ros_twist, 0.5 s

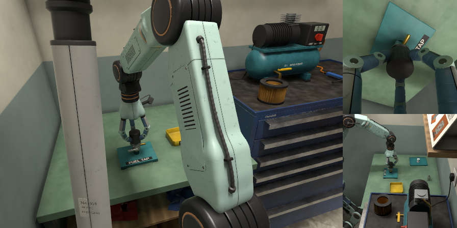R 368 275 97, 0 0 -100, -91 -40 0, 33, tips 0 -25 146, 22 12 146, -21 13 146. Base. Camera -293 58 557, 87 10 -48, 11 -99 -1

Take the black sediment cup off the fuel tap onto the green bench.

twist: {linear: {x: -0.001, y: 0.002, z: 0.043}, angular: {x: 0.00, y: 0.00, z: 0.00}}
gripper: {position: 0.018}
thumb: {thumb_x: 0.000, thumb_y: 0.000, thumb_z: 0.000}
index: {index_x: 0.000, index_y: 0.000, index_z: 0.000}
middle: {middle_x: 0.000, middle_y: 0.000, middle_z: 0.000}
cmd_vel: {linear: {x: 0.000, y: 0.000}, angular: {z: 0.000}}
